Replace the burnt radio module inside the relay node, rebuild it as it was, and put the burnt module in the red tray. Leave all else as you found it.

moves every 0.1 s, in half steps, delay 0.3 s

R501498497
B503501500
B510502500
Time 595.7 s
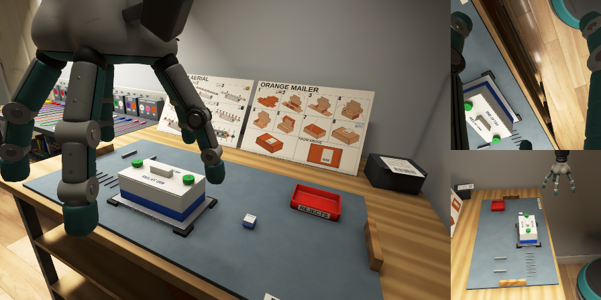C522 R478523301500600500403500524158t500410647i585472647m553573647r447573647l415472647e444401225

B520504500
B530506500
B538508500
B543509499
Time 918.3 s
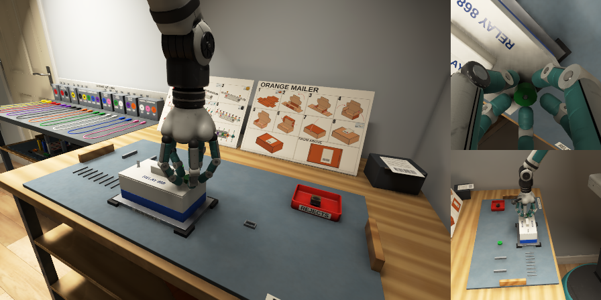C522 R485558352500600500586500448034t500475646i523492647m515520646r485520646l476492646e457416293

R499500498500398500500
R501498497500398500500
R501498497500398500500
R501498497500398500500
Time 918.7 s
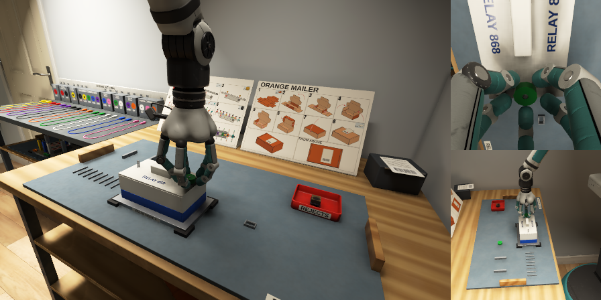C522 R485558352500600500597500523034t500476646i524492647m515520646r485520646l476492646e457416293

R499498498500398500500
R499498498500398500500
R499498498500398500500
R501498497500398500500
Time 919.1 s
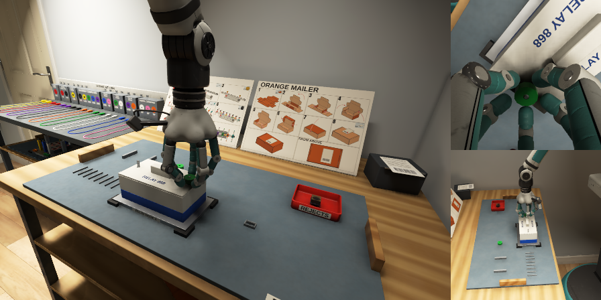C522 R485558352500600500553500585034t500476646i524492647m515520646r485520646l476492646e457416293

R501498497500398500500
R501498497500398500500
R499498498500398500500
R499498498500398500500
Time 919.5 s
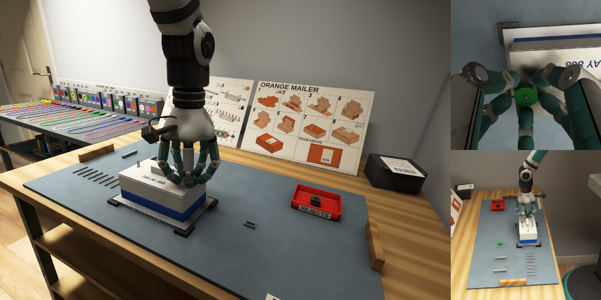C522 R485558352500600500478500598034t500476646i524492647m515520646r485520646l476492646e457416293

R501498497502398499500
R501498497502398499500
R501498497500398500500
R499500498500398500500
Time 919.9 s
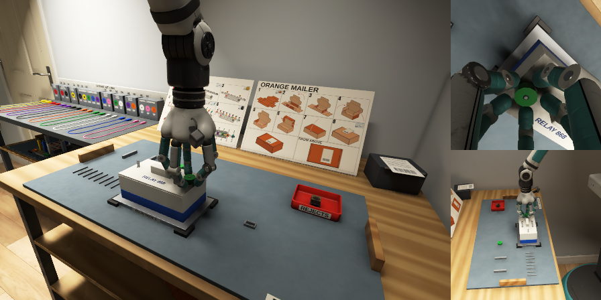C522 R485558352500600500416500555034t500476646i524492647m515520646r485520646l476492646e457416293

R499500498500398500500
R501498497500398500500
R501498497500414500500
R501498497500436500500
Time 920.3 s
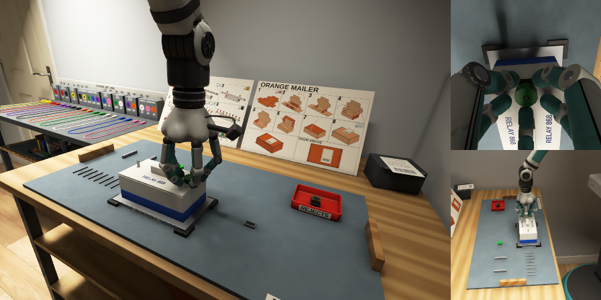C522 R485558352500600500402500480034t500476646i524492647m515520646r485520646l476492646e457416293

R499498498500462500500
hold
R501498497500498500500
R501498497
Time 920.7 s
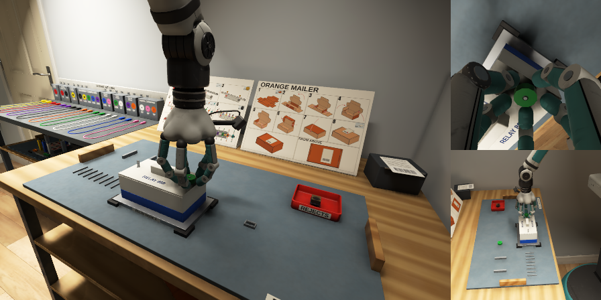C522 R485558352500600500433500425034t500476646i524492647m515520646r485520646l476492646e457416293

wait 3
R500500500
hold
hold
Ri499500500
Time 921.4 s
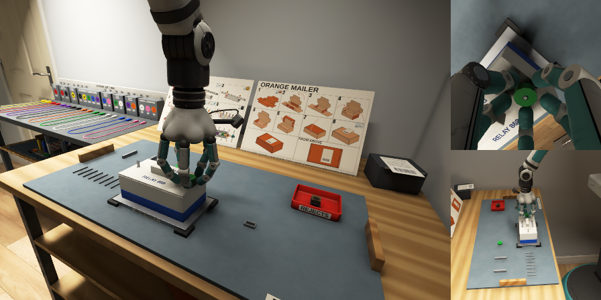C522 R485558352500600500438500421034t500476646i524492647m515520646r485520646l476492646e457416293

R501498497502504499500t500503500i496501500m498497500r502497500l503501500
R501498497502506499500t500504500i495502500m497496500r503496500l504501500
R499498496500510500500i495502500r503496500l504501500
R499498496500522500500t500504500i495502500m497496500r503496500l504501500
R501498497500536500500t500504501i495502500m497496500r503496500l504501500
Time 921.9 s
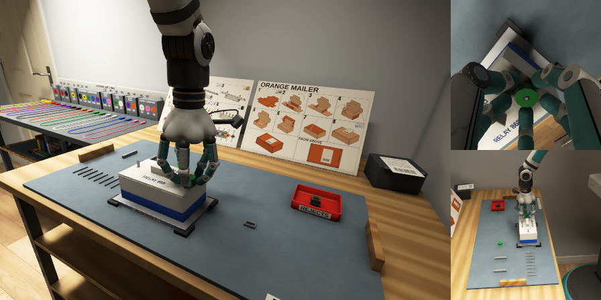C522 R485558352500600500437500422032t500476646i523492647m514519647r486520647l477493646e457417293

R501500497500562500500t500504500i499500499m497496500r500499500l504501500
R499500498501588502500t500501500i497502499m499499499r501498499l501500500
R499500498501600502500t500505497i491504495m495493495r506491495l508502496
R501500497500602500500t500510494i484507491m490488491r510486491l514504492
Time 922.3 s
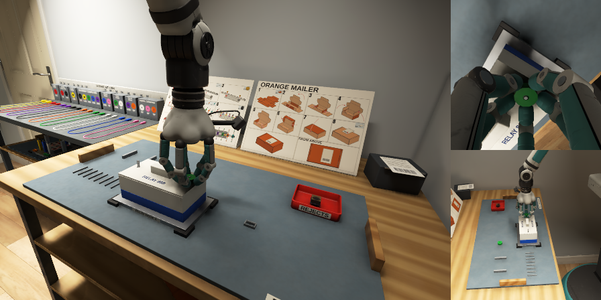C522 R485558352500600500425500434023t500481647i518494648m511515647r489516647l481494647e457416293

R499500498500602500500t500512493i480508488m488485489r512483489l518505489
R499498498500604500500i481508489
R500498500500604500500
R500498500500602500500i482509489r512485489
